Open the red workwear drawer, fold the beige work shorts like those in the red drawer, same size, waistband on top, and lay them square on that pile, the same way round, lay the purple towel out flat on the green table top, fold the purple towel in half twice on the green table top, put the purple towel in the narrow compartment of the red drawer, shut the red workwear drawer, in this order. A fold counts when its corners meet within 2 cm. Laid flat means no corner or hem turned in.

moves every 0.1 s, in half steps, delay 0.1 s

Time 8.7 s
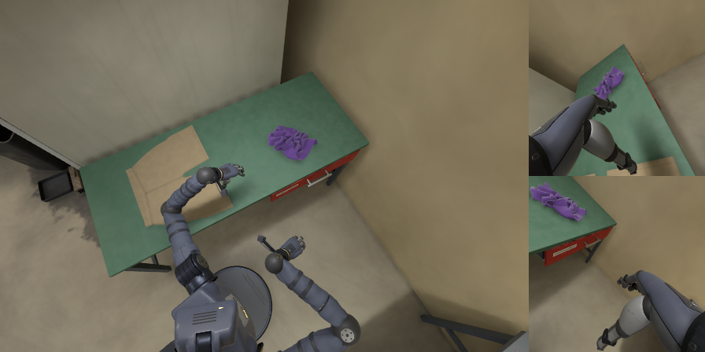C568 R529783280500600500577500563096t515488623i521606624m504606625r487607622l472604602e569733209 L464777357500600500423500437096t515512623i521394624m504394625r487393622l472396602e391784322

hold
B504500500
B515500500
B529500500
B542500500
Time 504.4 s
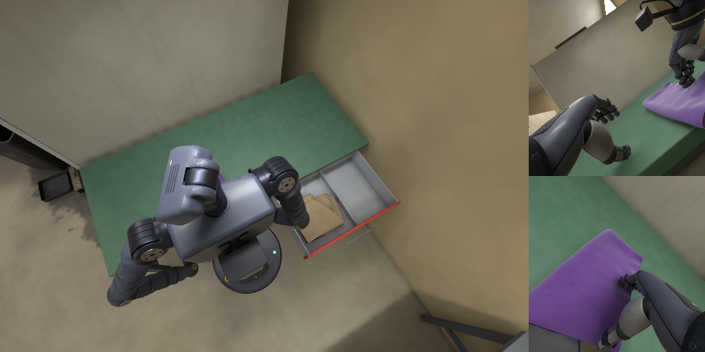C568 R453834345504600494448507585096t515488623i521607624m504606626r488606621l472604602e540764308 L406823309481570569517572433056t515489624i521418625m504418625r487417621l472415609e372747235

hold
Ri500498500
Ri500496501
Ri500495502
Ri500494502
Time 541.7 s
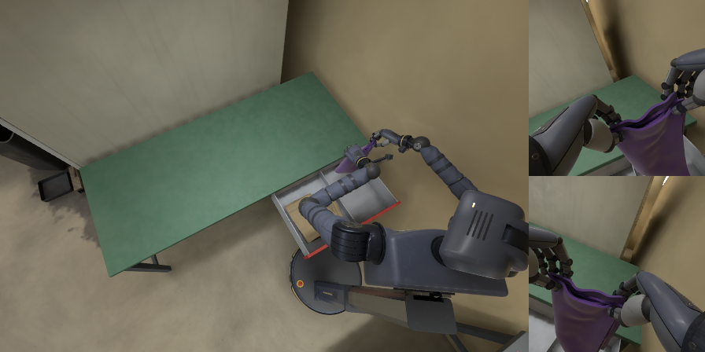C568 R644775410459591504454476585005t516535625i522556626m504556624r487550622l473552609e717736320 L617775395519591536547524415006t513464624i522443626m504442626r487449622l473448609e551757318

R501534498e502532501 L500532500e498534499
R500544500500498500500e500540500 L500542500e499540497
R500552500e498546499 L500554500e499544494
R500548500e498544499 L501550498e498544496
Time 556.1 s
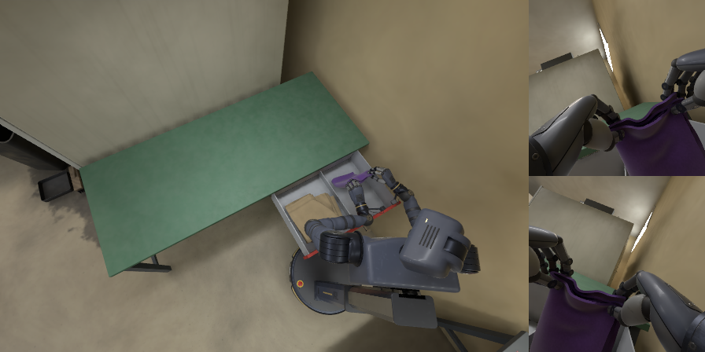C568 R659826389434558549471421554005t517538625i522558627m504558625r487550622l472551609e706804277 L632826374494557582530579446006t514461624i520440626m504441627r487449622l473448609e565805304

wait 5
L501500498
R500500496498500499500 L502502497
R502502494 L503502495
R505504492 L503504492
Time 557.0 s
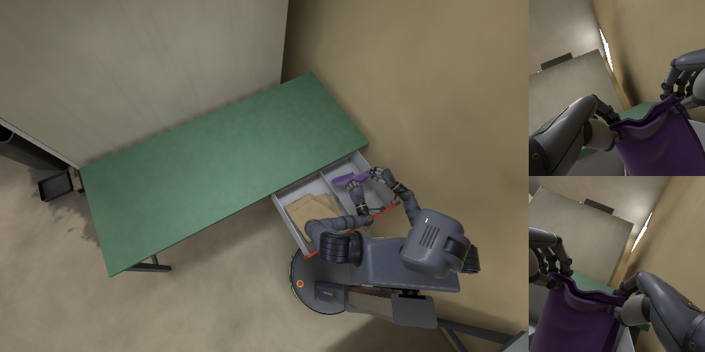C568 R659826388435558548470421554005t517538625i522558627m504558625r487550622l472551609e707804277 L633827374494557582530579447006t514461624i520440626m504441627r487449622l473448609e565805304

R505506492 L504504491
R507506490 L507506490
R507504490 L507506490498500499500
R505504492 L504506491
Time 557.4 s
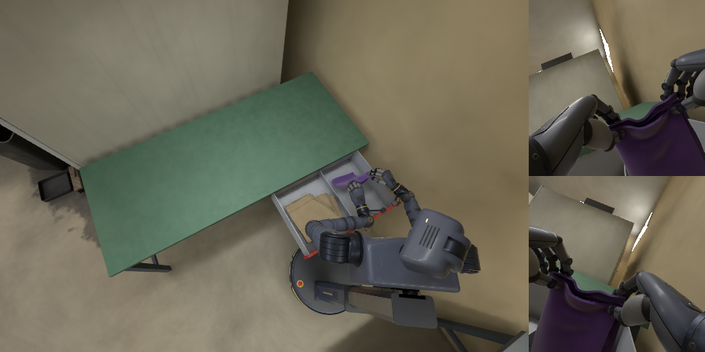C568 R660827386435558548470421554005t517538625i522558627m504558625r487550622l472551609e707805275 L634828372494557582530579446006t514461624i520440626m504441627r487449622l473448609e566805303

R505506492 L504504491
R504506491 L505504492
R504504491 L505504492
R505504492 L505504492
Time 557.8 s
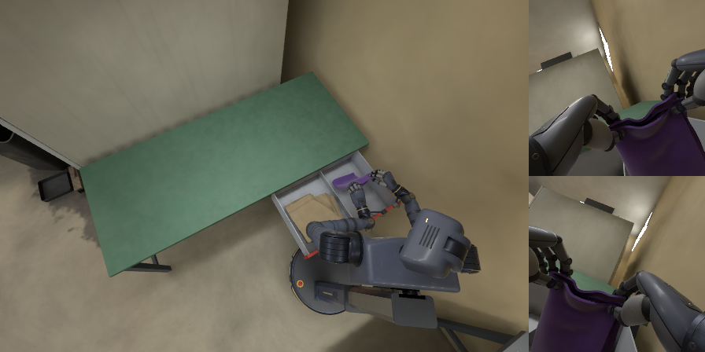C568 R661829385435558548470421554005t517538625i522558627m504558625r487550622l472551609e707805273 L635829370495558581530579446006t514461624i520440626m504441627r487449622l473448609e567806302

R507504490498500499500 L504504491
R507506490 L504506491
R504504491 L507506490
R504504491 L507504490
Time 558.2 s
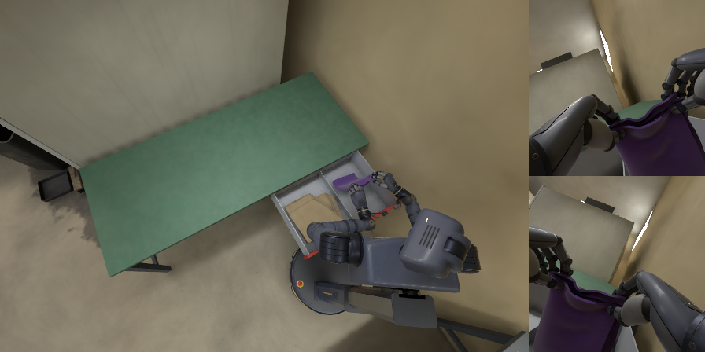C568 R663830382435559548470422555005t517538625i522558627m504558625r487550622l472551609e708805272 L636830368495558581530579446006t514461624i520440626m504441627r487449622l473448609e568806301

R505504492 L504504491498500499500
R505504492 L504504491
R504504491 L505504492
R504504491 L505506492
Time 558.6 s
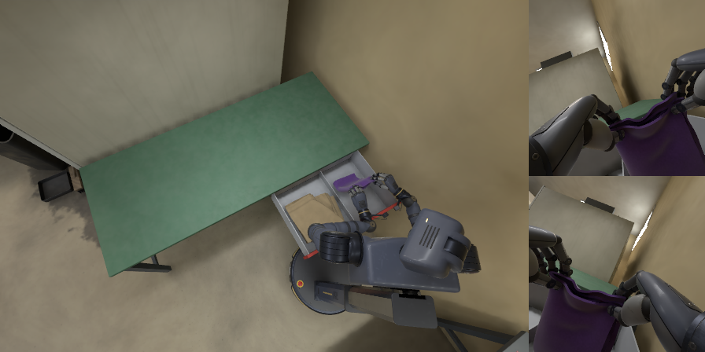C568 R664831381435559548470422555005t517538625i522558627m504558625r487550622l472551609e708805270 L637831366495559581531578445006t514461624i520440626m504441627r487449622l473448609e569806299

R505506492 L505506492
R505506492 L504504491
R504504491498500499500 L505504489
R504504491 L507506490
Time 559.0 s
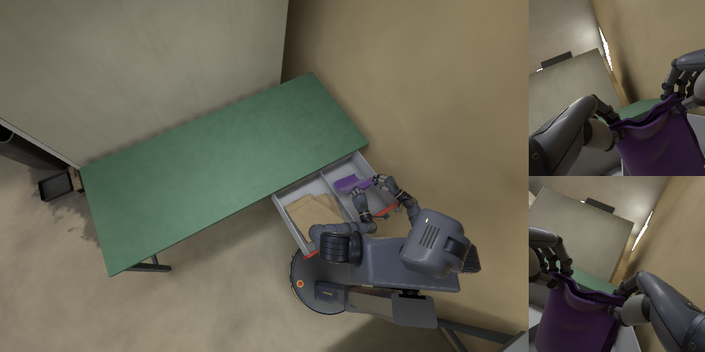C568 R665832379435559548470422555005t517538625i522558627m504558625r487550622l472551609e708805268 L638832364495559581530578445006t514461624i520440626m504441627r487449622l473448609e570807298

R507506490 L505506492
R507506490 L505504492
R505504492 L504504491498500499500
R504504491 L504504491
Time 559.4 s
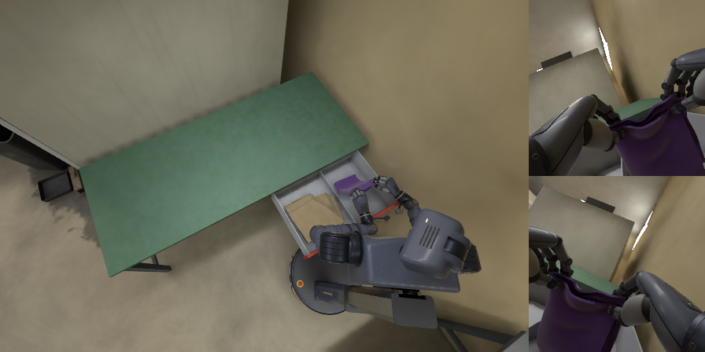C568 R666833377435559548470423555005t517538625i522558627m504558625r487550622l472551609e708805266 L639833362495559581530578445006t514461624i520440626m504441627r487449622l473448609e571807297

R504506491 L505504492
R504506491 L505506492
R505506492 L505506492
R505504492498500499500 L504506491
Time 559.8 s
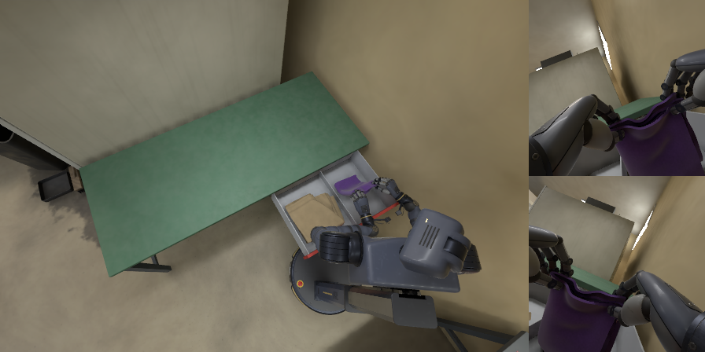C568 R667834375435559547470423555005t517538625i522558627m504558625r487550622l472551609e708805265 L640835360495559580531577445006t514461624i520440626m504441627r487449622l473448609e573807296

R505504492 L504504491
R505504492 L504504491
R505504492 L507504490
R507504490 L507504490498500499500
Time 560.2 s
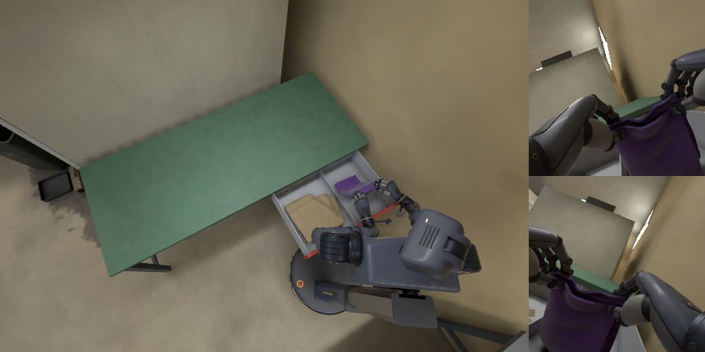C568 R668835373435560547469423556005t517538625i522558627m504558625r487550622l472551609e709805263 L641835358495559580531577445006t514461624i520440626m504441627r487449622l473448609e574807295

R505504489 L505504492
R505504489e509496494 L504504491
R504502491 L504504491
R505502492 L507502490
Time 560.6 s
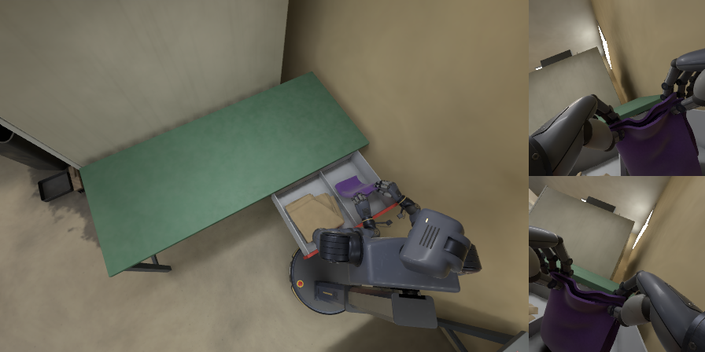C568 R669836371435560547469423556005t517538625i522558627m504558625r487550622l472551609e710804262 L642836356495560580531577444006t514461624i520440626m504441627r487449622l473448609e575808293

R505502492 L507502490
R507502490 L507502490
R505502489 L505502489
R505502489 L505502489
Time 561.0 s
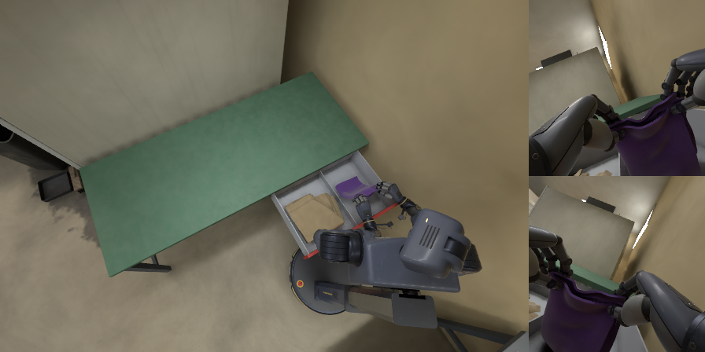C568 R671837369435560547469423556005t517538625i522558627m504558625r487550622l472551609e710804260 L644837354496560580531577444006t514461624i520440626m504441627r487449622l473448609e576808292

R504502491 L504504491
R505502492 L505502492
R507502490498500499500 L507502490
R507502490 L507502490
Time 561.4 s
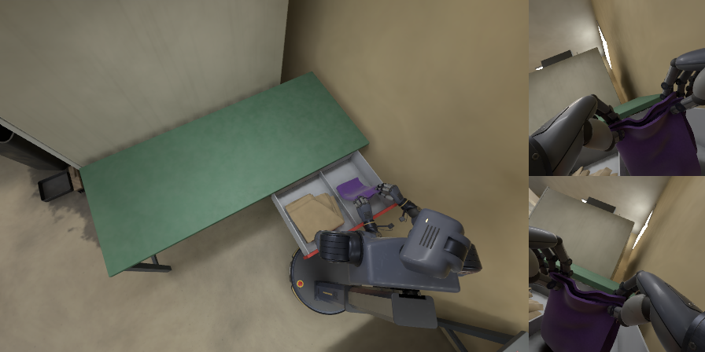C568 R672837367435560547469423556005t517538625i522558627m504558625r487550622l472551609e710803258 L645838352496560580531577444006t514461624i520440626m504441627r487449622l473448609e578808291

R507502490 L505502489
R505502489 L504500491
R505502489 L504502491e506498502
R504502491 L507502490
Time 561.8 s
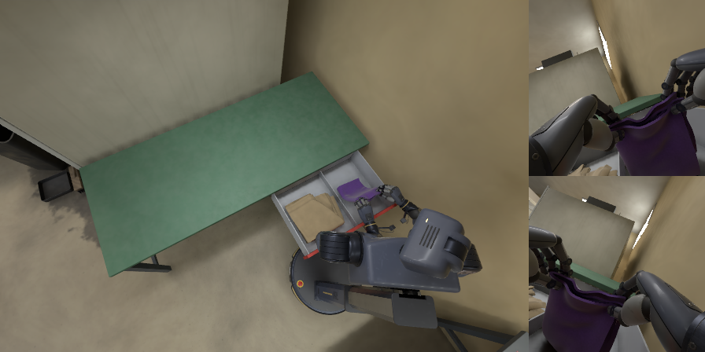C568 R673838364436561547469424557005t517538625i522558627m504558625r487550622l472551609e711803256 L646838350496560580531577444006t514461624i520440626m504441627r487449622l473448609e579808290

R507502490 L507502490
R507500490 L507500490
R507500490 L505500489
R504500491 L504500491
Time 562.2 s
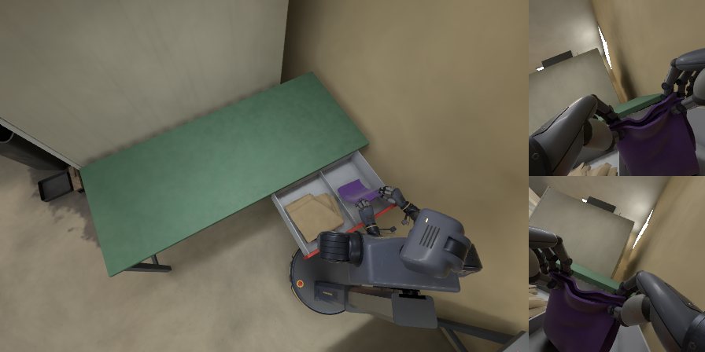C568 R674838362436561547469424557005t517538625i522558627m504558625r487550622l472551609e711802254 L648838348496560580531577444006t514461624i520440626m504441627r487449622l473448609e580808289

R503500492 L504500493
L503500495
hold
hold
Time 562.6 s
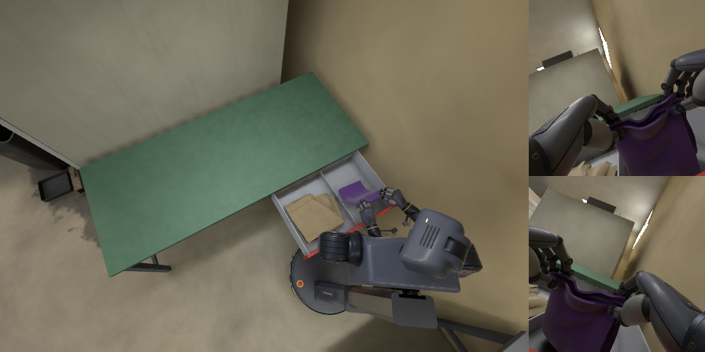C568 R675838361436561547469424557005t517538625i522558627m504558625r487550622l472551609e711802254 L648838346496560580531577444006t514461624i520440626m504441627r487449622l473448609e581808289

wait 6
R499500502 L498500503
R497502505 L496502507498500499500
R492504512498500499500 L492504512497500498500
R490506520495500497500 L488506518497500498500
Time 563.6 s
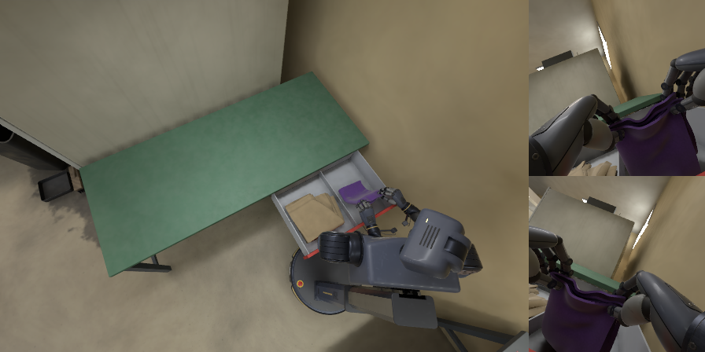C568 R674838362436561547469424557005t517538625i522558627m504558625r487550622l472551609e711803255 L648839347496561580531576444006t514461624i520440626m504441627r487449622l473448609e580808289

R485510526493500496500 L485510526495500497500
R483512530493500496500 L483512530493500496500i500517494
R482514531493500496500 L482514531493500496500
R482514531493500496500 L481514533492500497500e483498527
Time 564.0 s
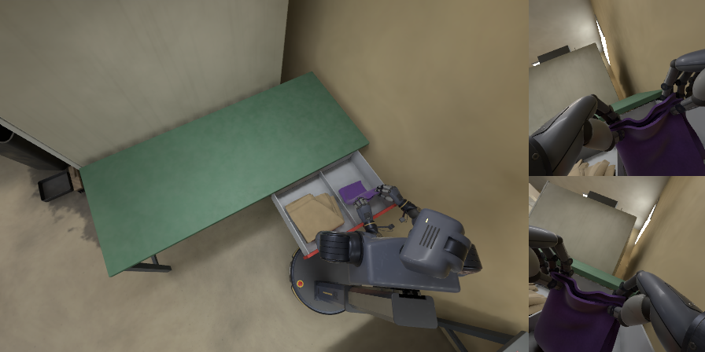C568 R671841368437565544467427560005t517538625i522558627m504557625r487550622l472551609e711803261 L644841353497564577533573440006t514462624i521441626m504441627r487449622l473448609e577808292

R482514531492500495500 L481514533491500496500l500501500e482496529
R481514533491500496500 L481516533490500493500i499517494
R482516531489500495500 L482516531490500493500
R482516531490500493500e507496538 L480516530491500496500
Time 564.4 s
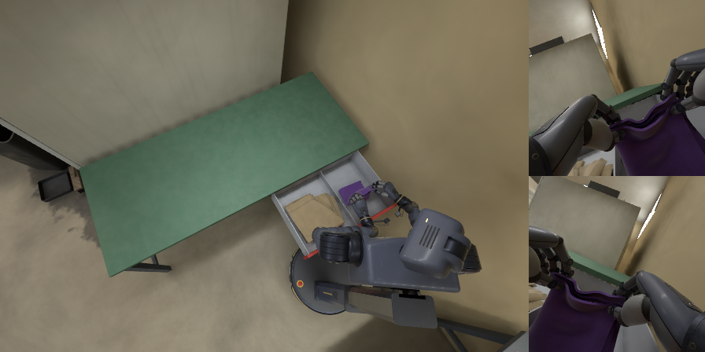C568 R667844374439569539465432564005t517537625i522558627m504557625r487550622l472551609e710804269 L641845360500569572536568436006t514462624i521441627m504441626r487449622l473449609e573807296

R482514531490500493500e507494538 L480514530491500496500
R481512533492500495500e501496539 L481512533492500495500e482494524
R481510533493500496500 L480510535493500496500e483492527
R481510533 L480510535495500497500t503477490e484494521
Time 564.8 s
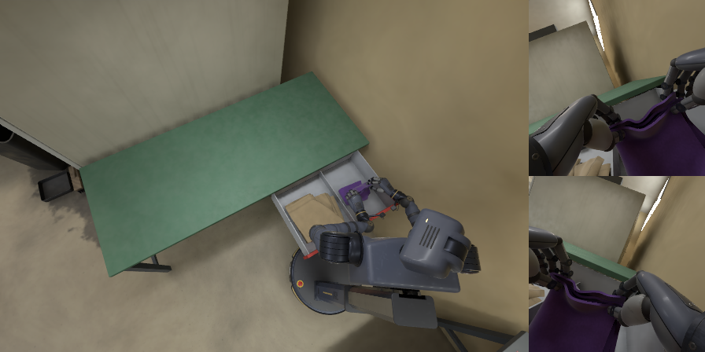C568 R663848381442574534462438569005t517537625i522557627m504557625r487550622l472551609e711803277 L637848367502573568538562432006t514462624i521442627m504441626r487449622l473449609e569806301

R481508533497500498500 L479508532497500498500
R478506534497500498500 L479508532497500498500
R480506535497502498500 L481506533497500498500
R481506533497502498500 L480504535497500498500
